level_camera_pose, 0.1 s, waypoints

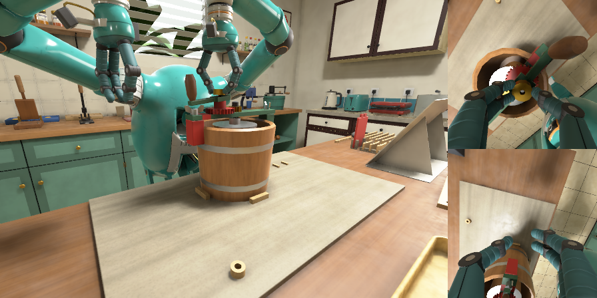R -200 10 422, -2 100 1, -78 -2 62, 29, tips 0 -24 145, 12 22 146, -12 22 146. L -11 -3 556, -1 100 0, -96 -1 28, 24, tips 0 22 145, 12 -19 146, -12 -18 146. Base. Camera 296, 0 28 96, 100 0 0
R450503356498600501422498562029t500500500i500500500m500500500 L497499389499600500404499528024t500500500i500500500m500500500 B500500500

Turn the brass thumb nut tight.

R450503356498600500422499562030t500499501 L497499389499600499465500594009t500484494i500513496m500511496
